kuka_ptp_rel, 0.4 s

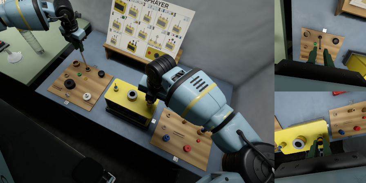R joints 128 37 -100 106 98 -85 63, 486 -155 227, -1 0 -100, 8 -100 0, 17. L joints 120 47 -97 85 -87 86 -139, 570 312 193, -1 0 -100, 7 -100 0, 23. Torso joints 408. Base. Camera 222 -203 769, 43 19 -88, 49 -87 6

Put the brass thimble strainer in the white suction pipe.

R: PTP_REL {A1 -0.93, A2 -0.05, A3 -0.35, A4 -0.02, A5 -0.95, A6 0.69, A7 0.08}
R: GRIP(13.8)
L: PTP_REL {A1 -0.93, A2 -0.11, A3 -0.19, A4 -0.14, A5 -0.53, A6 -0.92, A7 0.01}
